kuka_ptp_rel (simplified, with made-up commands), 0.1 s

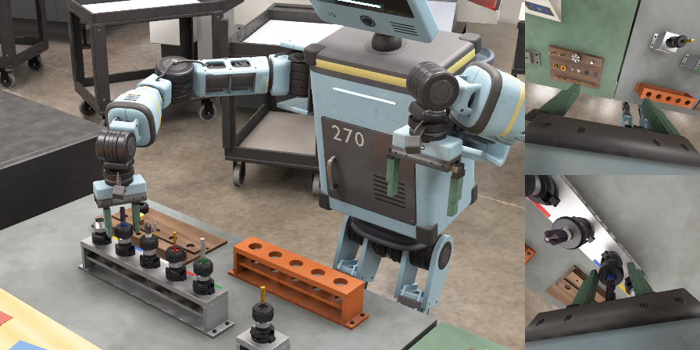R joints 104 41 -107 69 98 -78 -36, 567 -341 146, -1 0 -100, 89 -46 -1, 51. L joints 130 55 -96 89 -73 107 -144, 457 358 401, -1 -1 -100, 0 -100 1, 110. Torso joints 505. Base. Camera 1645 997 1021, -70 -59 -40, -65 76 0

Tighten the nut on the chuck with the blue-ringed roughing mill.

R: PTP_REL {A1 -0.01, A2 -0.08, A3 -0.01, A4 0.08, A5 -0.04, A6 -0.03, A7 0.17}
L: PTP_REL {A1 -0.09, A2 0.03, A3 -0.04, A4 -0.21, A5 -0.07, A6 -0.04, A7 -0.25}
